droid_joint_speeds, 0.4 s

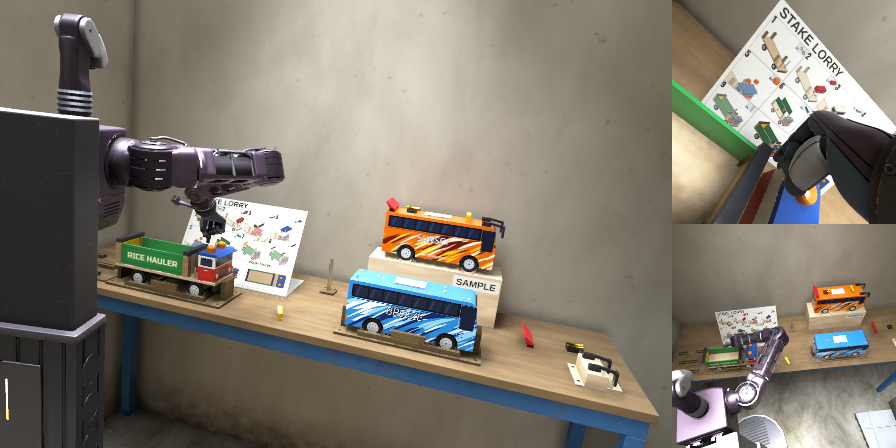R joints 92 44 -113 112 43 -68 96, 525 -154 947, 0 0 -100, 98 -22 0, 0, tips 17 37 67, 15 39 104, 5 36 62, -9 34 55, -19 32 50. Torso joints 713. Base. Camera -962 -614 1358, 98 4 -20, 7 -99 11

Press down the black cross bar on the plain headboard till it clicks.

[0.01, 0.00, 0.05, 0.40, -0.05, -0.31, 0.23, 1.00, 0.000, 0.000, 0.000, 0.000, 0.000, 0.000, 0.000, 0.000, 0.000, 0.000, 0.000, 0.000, 0.000, 0.000, 0.000, 0.000, 0.000, 0.000, 0.000]
